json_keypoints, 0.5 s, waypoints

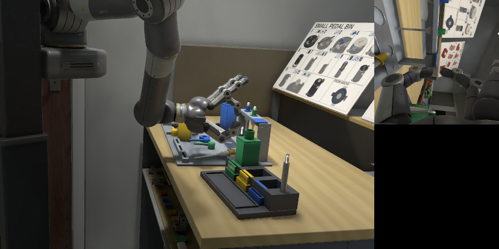R 479 -338 961, 84 -53 -6, 6 -2 100, 15, tips 0 -21 158, 30 125 157, 0 18 160, -30 124 157. Base. Camera -450 -1146 1234, 64 73 -24, 76 -65 6
{"arm": {"points": [377.8, -274.4, 968.4, 478.2, -337.7, 943.3, 480.3, -338.5, 978.6], "thumb": [0.0, -20.6, 157.9], "index": [30.3, 125.0, 156.6], "middle": [0.0, 18.1, 159.6], "ring": [-30.3, 124.4, 157.1]}, "base": [0.0, 0.0, 0.000]}

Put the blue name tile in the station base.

{"arm": {"points": [415.4, -299.2, 966.1, 516.1, -361.7, 940.3, 518.5, -362.4, 975.7], "thumb": [0.0, -20.9, 157.9], "index": [30.3, 124.9, 156.7], "middle": [0.0, 18.4, 159.8], "ring": [-30.3, 123.9, 156.7]}}
